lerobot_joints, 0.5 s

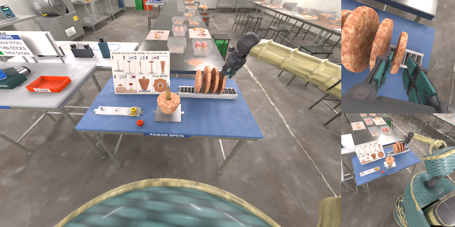R joints 97 50 91 97 76 76 46, 885 -260 908, 46 2 -89, 5 -100 0, 33. Torso joints 467. Base. Head 6 47. Camera 130 8 1316, 68 7 -73, 11 -99 0
{"j1.pos": 97.5, "j2.pos": 49.6, "j3.pos": 90.7, "j4.pos": 97.1, "j5.pos": 76.1, "j6.pos": 76.4, "j7.pos": 46.4, "grip.pos": 29, "t1.pos": 467.5, "forward.pos": 0.0, "left.pos": 0.0, "turn_left.pos": 0.0, "pan.pos": 6.2, "tilt.pos": 46.8}

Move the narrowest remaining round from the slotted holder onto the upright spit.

{"j1.pos": 94.6, "j2.pos": 48.5, "j3.pos": 90.3, "j4.pos": 95.0, "j5.pos": 74.1, "j6.pos": 73.8, "j7.pos": 45.9, "grip.pos": 29, "t1.pos": 468.8, "forward.pos": 0.0, "left.pos": 0.0, "turn_left.pos": 0.0, "pan.pos": 6.2, "tilt.pos": 46.8}
